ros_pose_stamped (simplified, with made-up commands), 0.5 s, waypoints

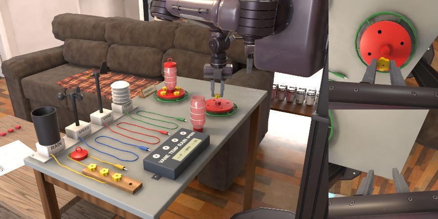R 366 -315 121, 0 0 -100, 54 -84 0, 38. L 359 -45 87, 0 0 -100, -85 -52 0, 25. Base. Camera -325 987 577, 63 -66 -41, -73 -68 -4
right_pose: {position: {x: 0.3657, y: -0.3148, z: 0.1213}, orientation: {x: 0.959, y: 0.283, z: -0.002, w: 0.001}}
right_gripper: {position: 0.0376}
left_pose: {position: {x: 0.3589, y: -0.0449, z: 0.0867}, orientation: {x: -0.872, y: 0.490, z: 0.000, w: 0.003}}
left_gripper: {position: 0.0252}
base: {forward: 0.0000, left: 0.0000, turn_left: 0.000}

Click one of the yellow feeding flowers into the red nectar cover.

right_pose: {position: {x: 0.3654, y: -0.3147, z: 0.1215}, orientation: {x: 0.959, y: 0.283, z: -0.002, w: 0.001}}
left_pose: {position: {x: 0.3394, y: -0.1007, z: 0.0640}, orientation: {x: -0.867, y: 0.499, z: 0.000, w: 0.001}}
left_gripper: {position: 0.0001}
base: {forward: -0.0001, left: 0.0000, turn_left: 0.000}
